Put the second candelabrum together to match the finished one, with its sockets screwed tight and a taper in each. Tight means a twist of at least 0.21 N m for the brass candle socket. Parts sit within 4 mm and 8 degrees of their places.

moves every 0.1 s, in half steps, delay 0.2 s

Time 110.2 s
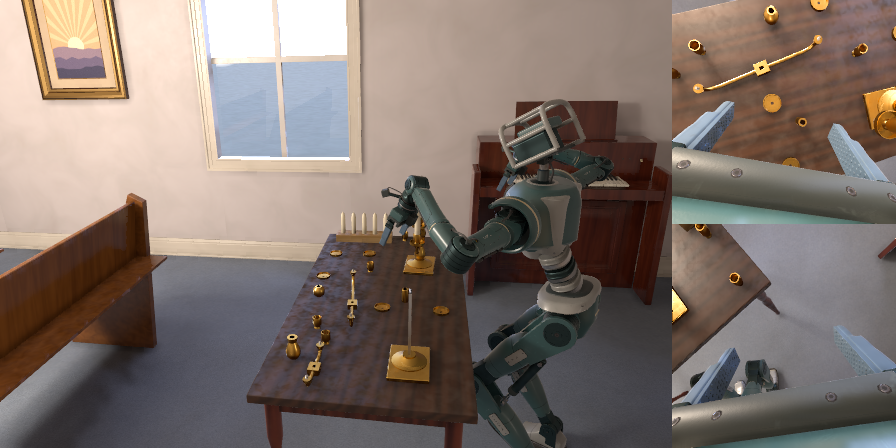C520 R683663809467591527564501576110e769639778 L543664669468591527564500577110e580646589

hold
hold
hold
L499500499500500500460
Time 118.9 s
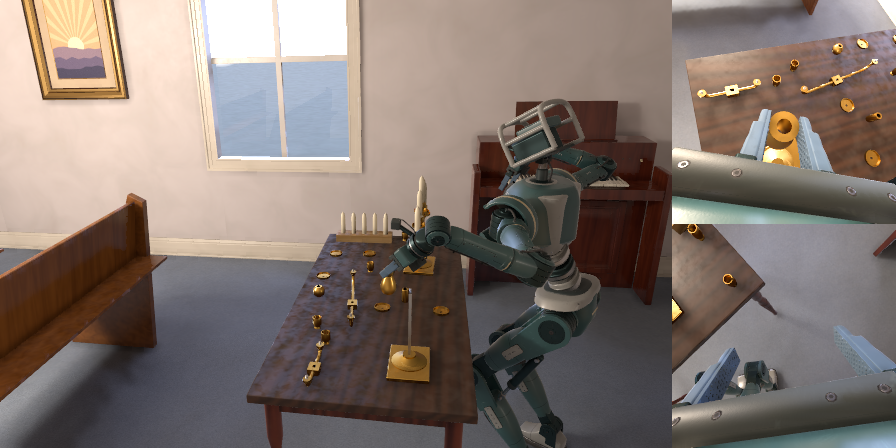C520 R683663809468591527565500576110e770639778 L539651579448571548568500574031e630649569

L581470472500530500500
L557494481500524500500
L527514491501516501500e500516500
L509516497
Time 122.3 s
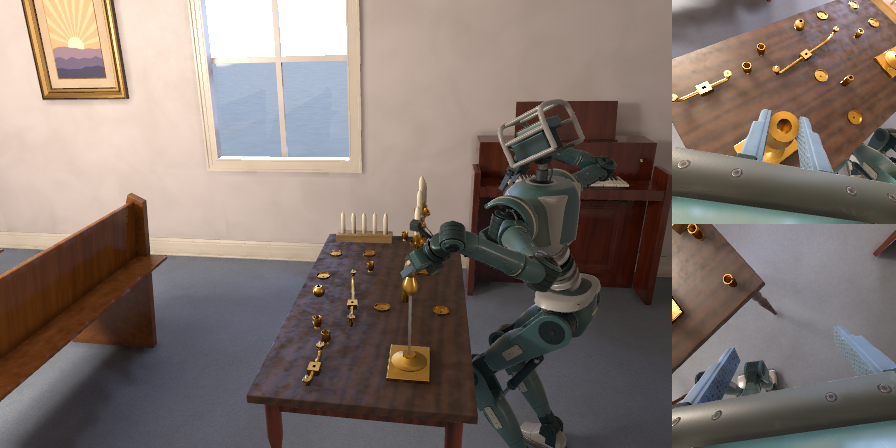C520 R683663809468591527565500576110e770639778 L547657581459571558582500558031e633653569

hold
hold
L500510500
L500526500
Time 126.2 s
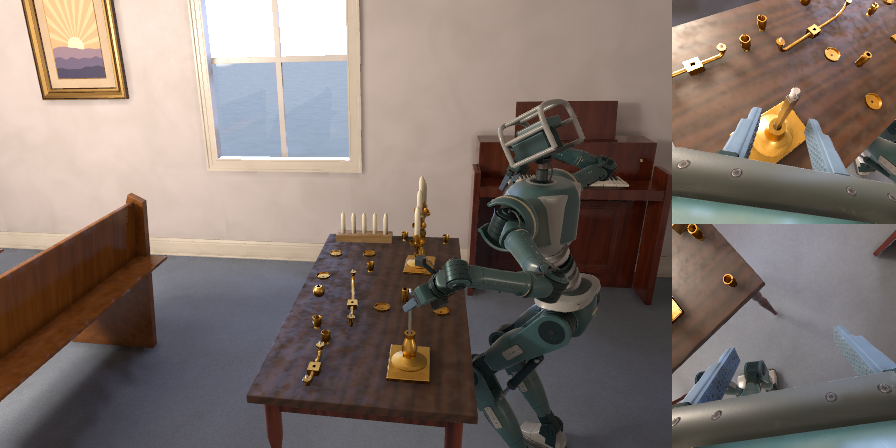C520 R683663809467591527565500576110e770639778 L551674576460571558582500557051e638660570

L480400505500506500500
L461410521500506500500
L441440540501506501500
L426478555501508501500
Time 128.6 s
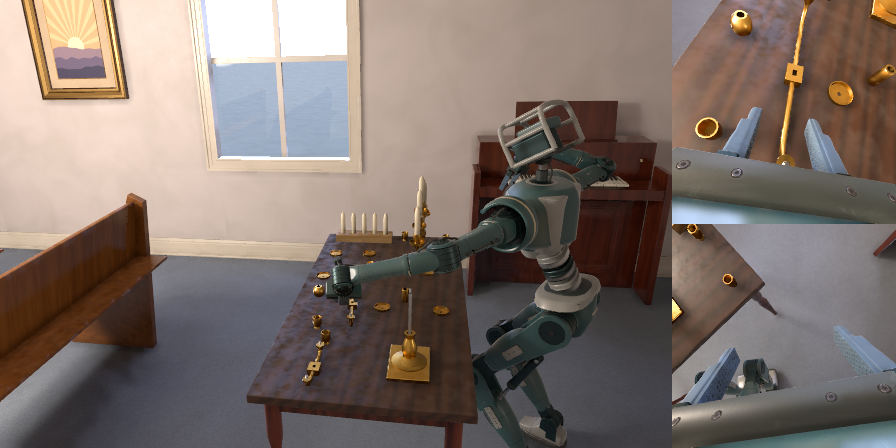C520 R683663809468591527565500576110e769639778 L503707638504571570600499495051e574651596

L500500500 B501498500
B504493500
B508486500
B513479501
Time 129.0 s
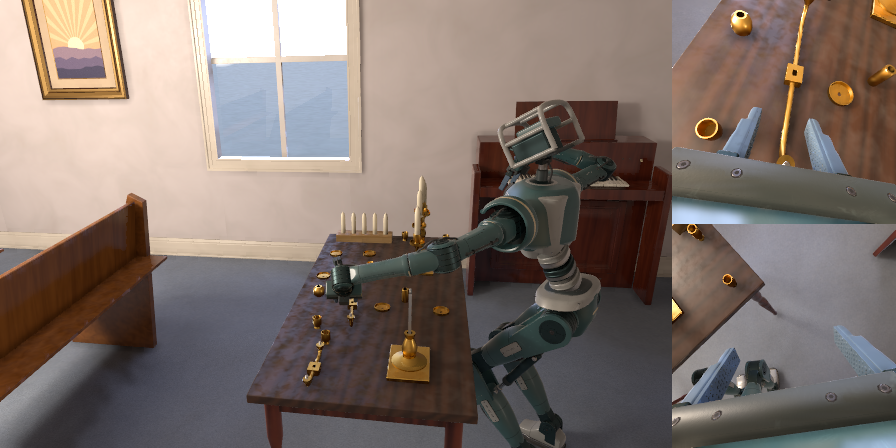C520 R684663811468591527565500576110e770639779 L503707640504571571600499495051e574651597

B516474501
B518470500
B519468500
B520468500
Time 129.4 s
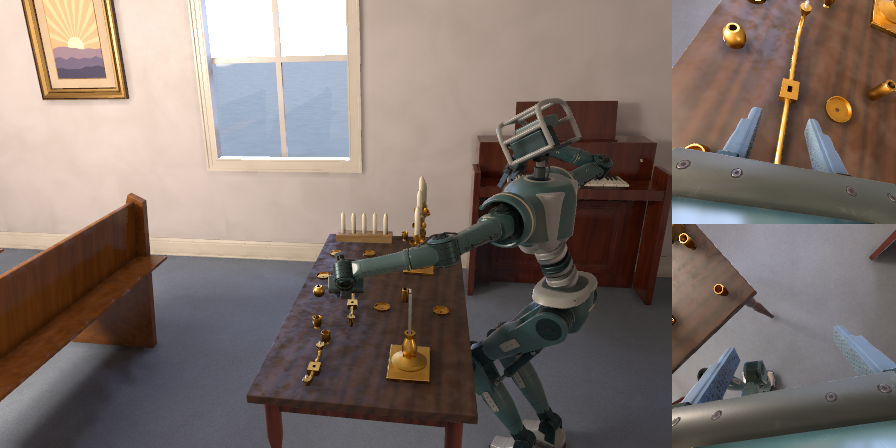C520 R685663823467591527565500576110e772639792 L505707652504571570600499495051e576651609

B519470501
B516473501
B513478500
B509485500
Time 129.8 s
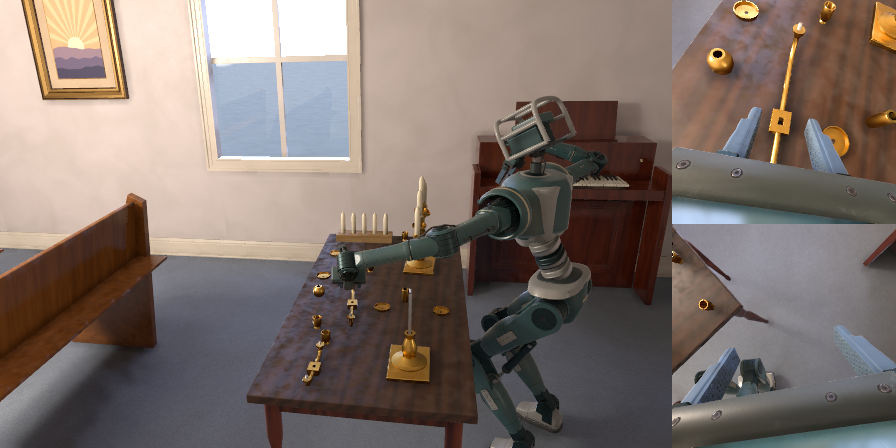C520 R688663840467591527565501576110e774639808 L508707669504571570600499495051e579651625

B505492500
hold
hold
hold
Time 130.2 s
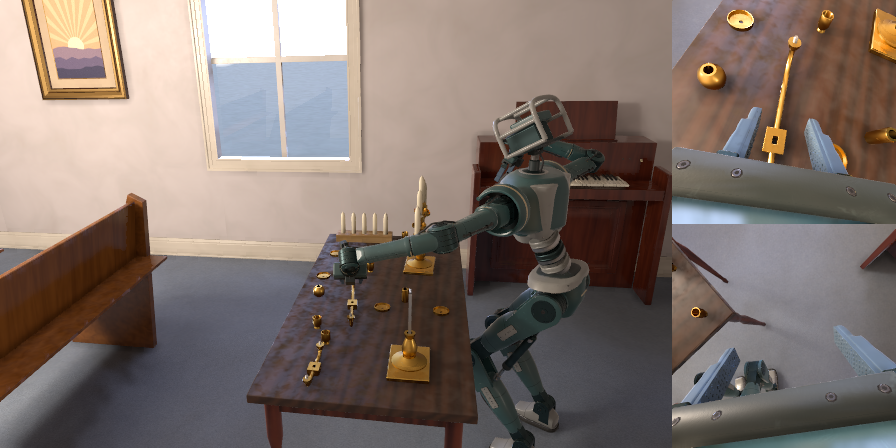C520 R688663843467591527565501576110e775639813 L509707672504571570600499495051e579651630

hold
hold
L500512500493500501500
L500526500484500501500
L501542499476500501500
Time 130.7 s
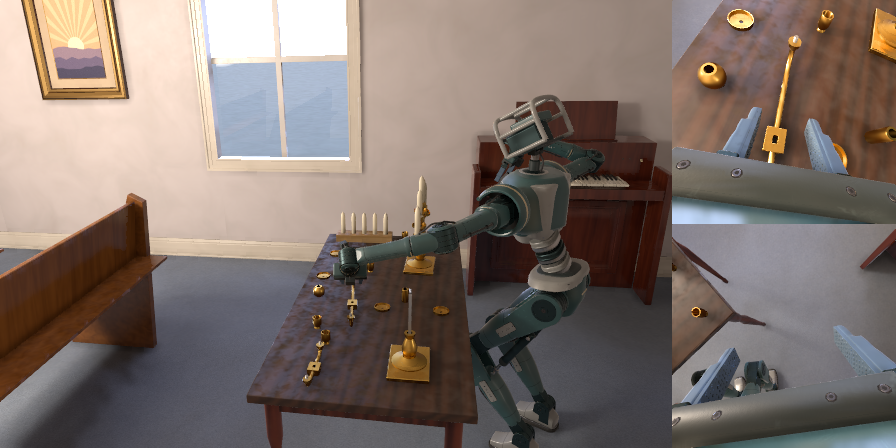C520 R688663843467591527565500576110e775639813 L509707672504571570600499495051e579651630

L501550499470500501500
L500544497473500501500
L500530497480502503500
L501516499
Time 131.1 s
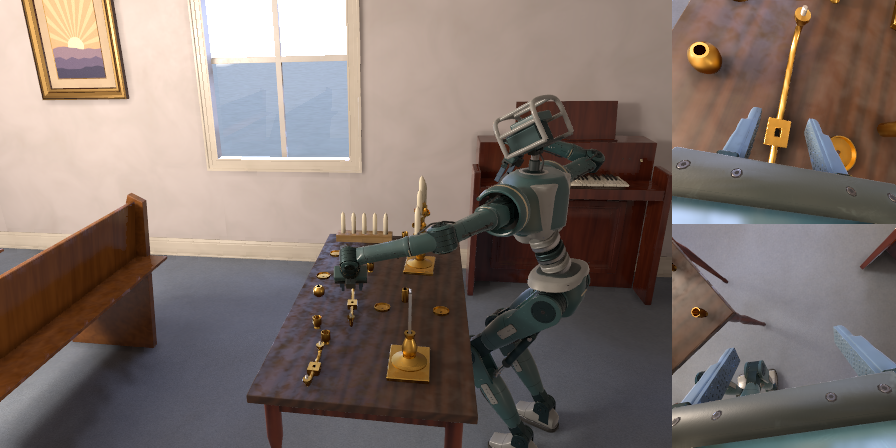C520 R688663843467591527565500576110e775639813 L509717672503583556600499495051e578652631

hold
hold
hold
L499510496499498501500
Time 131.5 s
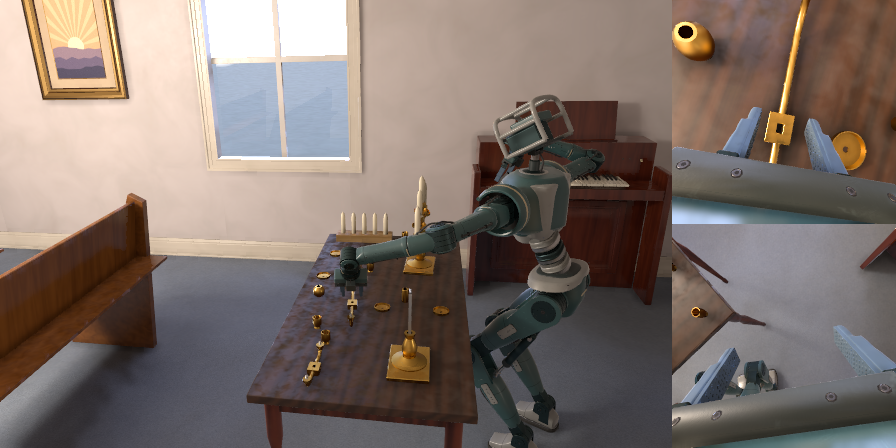C520 R688663843467591527565500576110e775639813 L509720672503586550600500494051e578652631

L499522493
L499532493
L497538494
L500534497499498499500
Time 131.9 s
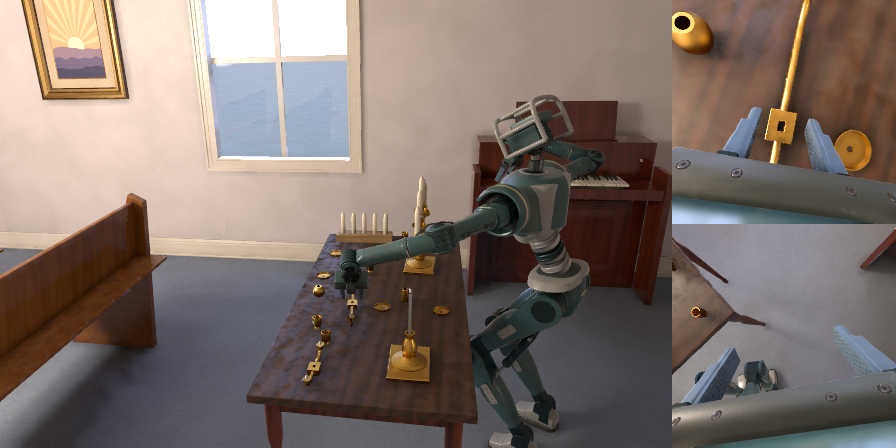C520 R688663843467591527565501576110e775639813 L509724671502587550600501495051e578653632

L500526497
L501514499500500500500
hold
L500498500
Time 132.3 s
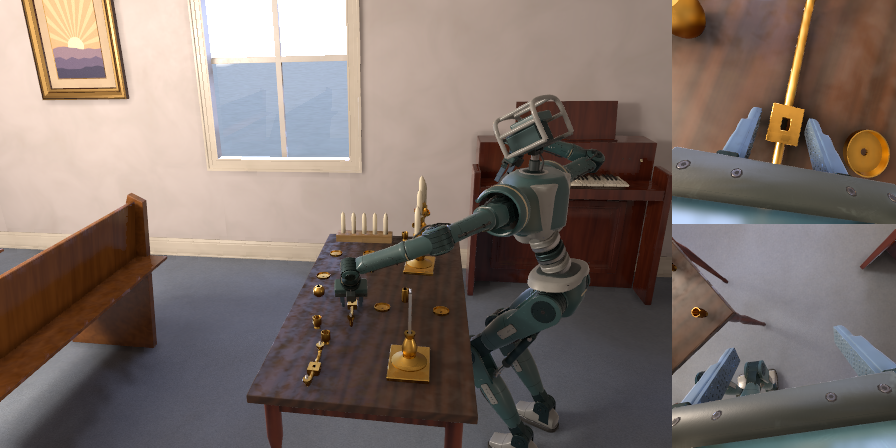C520 R688663843467591527565500576110e775639813 L509730670502587549600500496051e576654634

hold
hold
hold
L500500500500500500460
L500500500500500500460
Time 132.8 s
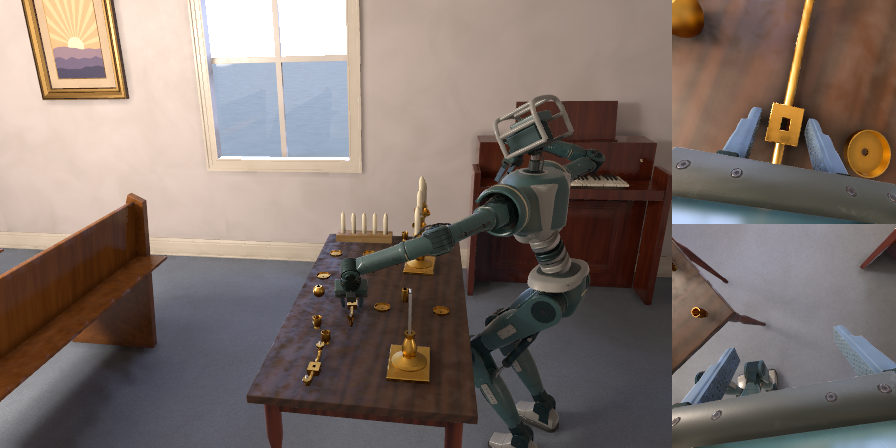C520 R688663843467591527565500576110e775639813 L509729670502587549600500496051e576654634

L500500500500500500460
L500500500500500500462
hold
hold
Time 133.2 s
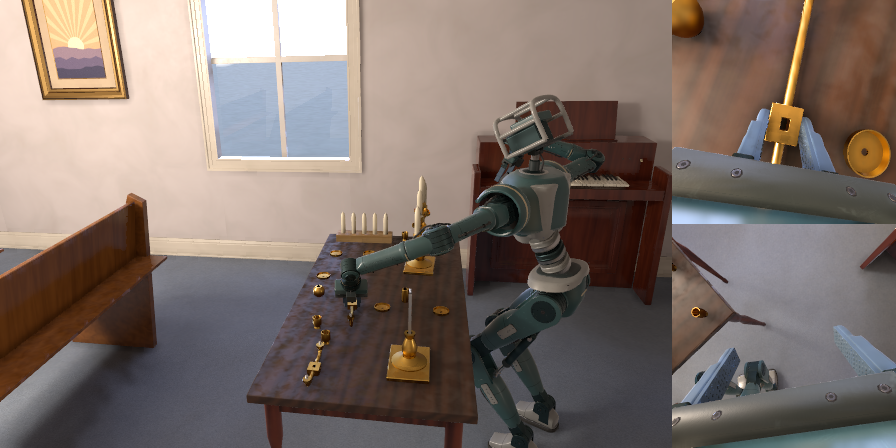C520 R688663843467591527565500576110e775639813 L509729670502587549600500496034e577654633

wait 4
L499498501500494500500
L497492500500484500500
L497484497500472500500
L500474492501466501500
L505470482501464501500
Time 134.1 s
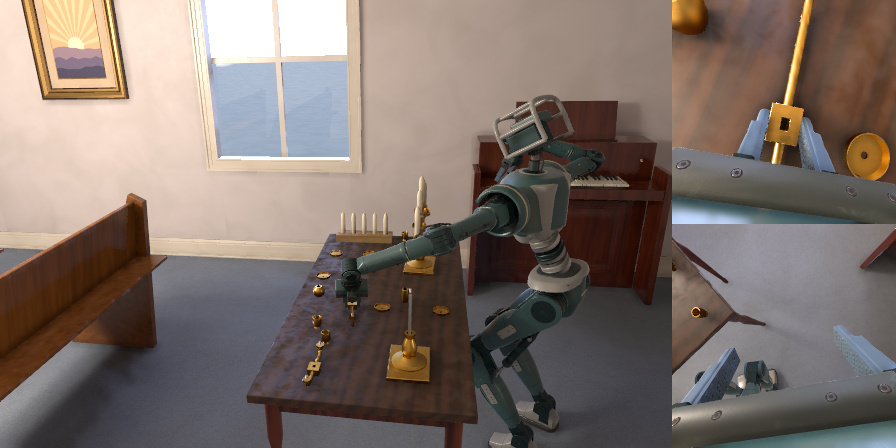C520 R688663843468591527565500576110e775639813 L508729670496587549600500508034e579653630

L509466472501464501500
L512464466503466500500
L515464463501466499500
L513466462501464499500
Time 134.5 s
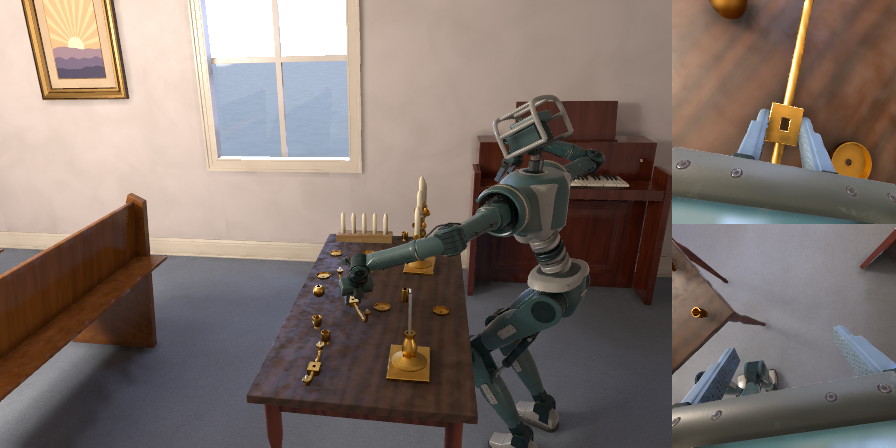C520 R688663843467591527565500576110e775639813 L510722664482587546594501535034e588650621

L513466462501464501500
L516468462500464500500e546492470
L516466462501464499500e544496474
L513468462503462500500
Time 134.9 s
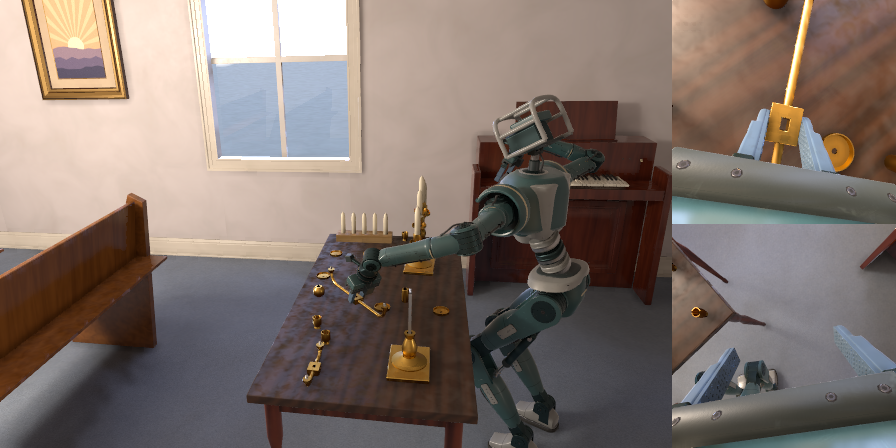C520 R688663843467591527565500576110e775639813 L513715656470587539580500560034e598647614

L515468461500462500500
L516468462500464500500
L516466462500464500500
L515466461500464500500
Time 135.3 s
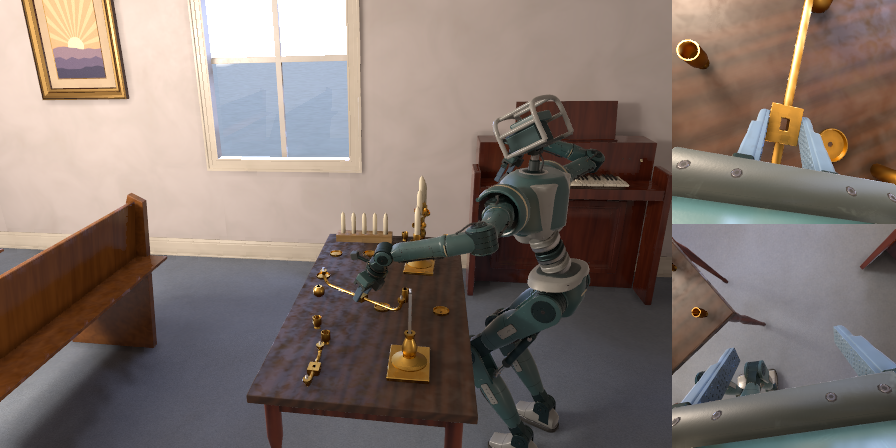C520 R688663843467591527565500576110e775639813 L516709647460587529559500581034e608644610

L515466461500464500500
L516468462501464501500
L518468461501462501500
L519468459500462500500e528484495
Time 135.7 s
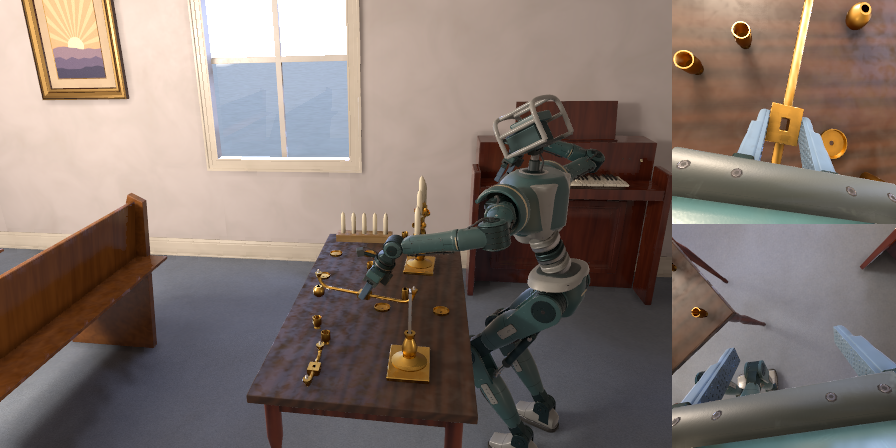C520 R688663843467591527565500576110e775639813 L519703639454587518537500593034e615639607

L518466461500464500500e524488496
L518468461500464500500e524488496
L519468459500464500500
L519466459500464500500
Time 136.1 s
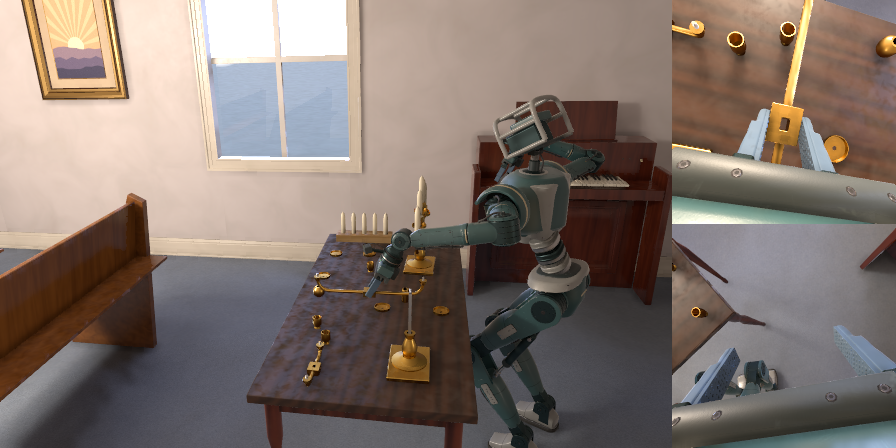C520 R688663843467591527565500576110e775639813 L522696631450587504509500600034e621636606

L518466461500462500500
L518468461500464500500
L519468459500464500500
L519468459500464500500
